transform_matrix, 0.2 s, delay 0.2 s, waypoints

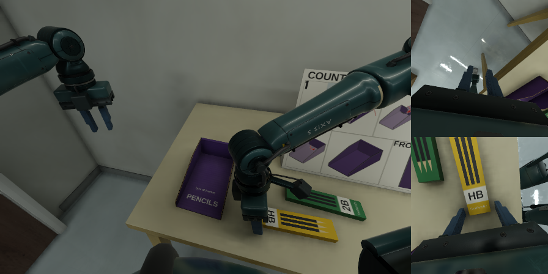R 276 -185 878, -10 -23 -97, -91 42 0, 67. L 558 184 1000, 0 0 -100, 1 -100 0, 30. Base. Camera 112 -19 1287, 75 -17 -64, -22 -98 0
right matrix: -0.404 -0.909 -0.104 0.276 -0.880 0.417 -0.227 -0.185 0.250 0.000 -0.968 0.878; gripper: 0.067
left matrix: 1.000 0.012 -0.004 0.558 0.012 -1.000 -0.001 0.184 -0.004 0.001 -1.000 1.000; gripper: 0.030
base: 0.000 0.000 0.000

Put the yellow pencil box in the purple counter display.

right matrix: -0.405 -0.909 -0.103 0.276 -0.880 0.418 -0.226 -0.186 0.249 -0.001 -0.969 0.874; gripper: 0.040
base: 0.000 0.000 0.001
